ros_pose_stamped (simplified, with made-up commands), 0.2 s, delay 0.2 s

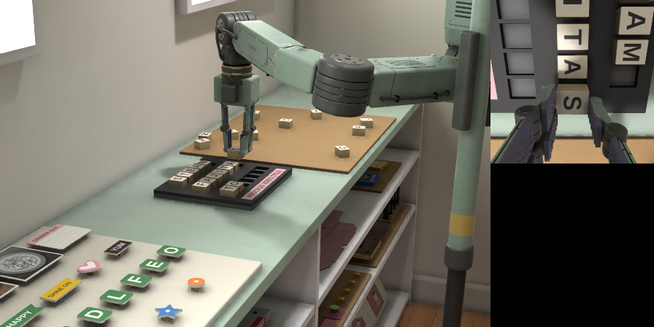R 556 345 63, 0 0 -100, 82 57 0, 29. Base. Camera -855 1239 547, 80 -52 -30, -54 -84 0
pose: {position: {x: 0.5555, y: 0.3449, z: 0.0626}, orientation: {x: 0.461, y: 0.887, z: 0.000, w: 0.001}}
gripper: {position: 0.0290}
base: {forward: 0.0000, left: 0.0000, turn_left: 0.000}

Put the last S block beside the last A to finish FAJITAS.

pose: {position: {x: 0.5561, y: 0.3447, z: 0.0482}, orientation: {x: 0.457, y: 0.889, z: 0.000, w: 0.001}}
gripper: {position: 0.0002}
base: {forward: -0.0002, left: 0.0002, turn_left: 0.000}
